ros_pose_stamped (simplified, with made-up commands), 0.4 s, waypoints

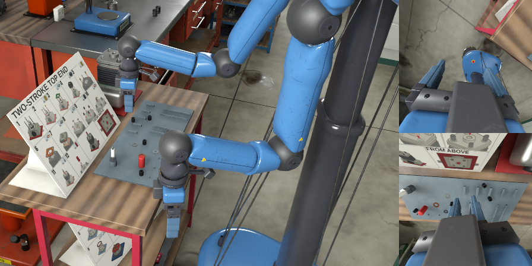R 540 -177 919, 0 0 -100, 5 -100 0, 26. L 347 347 940, 0 0 -100, 17 -99 0, 94. Base. Camera 309 1145 1775, -1 -81 -58, -100 -4 8
right_pose: {position: {x: 0.5399, y: -0.1773, z: 0.9187}, orientation: {x: 1.000, y: 0.027, z: 0.000, w: 0.002}}
right_gripper: {position: 0.0265}
left_pose: {position: {x: 0.3470, y: 0.3473, z: 0.9402}, orientation: {x: -0.996, y: -0.086, z: 0.001, w: 0.001}}
left_gripper: {position: 0.0940}
base: {forward: 0.0000, left: 0.0000, turn_left: 0.000}

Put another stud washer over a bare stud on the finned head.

right_pose: {position: {x: 0.5110, y: -0.1037, z: 0.8518}, orientation: {x: 0.995, y: 0.105, z: -0.001, w: 0.001}}
left_pose: {position: {x: 0.3475, y: 0.3470, z: 0.9401}, orientation: {x: -0.996, y: -0.086, z: 0.001, w: 0.000}}
base: {forward: 0.0000, left: 0.0001, turn_left: 0.000}
